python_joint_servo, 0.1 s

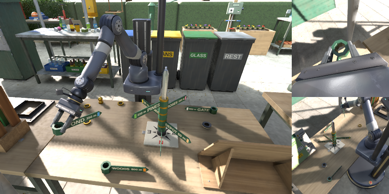R joints 20 51 76 82 -3 91, 705 -249 244, 73 -33 -60, -32 -94 13, 48. Torso joints 439. Base. Camera 1167 200 729, -84 -11 -54, -13 99 0
arm.servo_j([0.351, 0.888, 1.334, 1.432, -0.057, 1.592])
arm.gripper.move(0.048)
torso.move(0.439)
base.move(0.000, 0.000, 0.000)

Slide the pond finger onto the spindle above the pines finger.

arm.servo_j([0.202, 0.797, 1.392, 1.470, -0.352, 1.707])
arm.gripper.move(0.035)
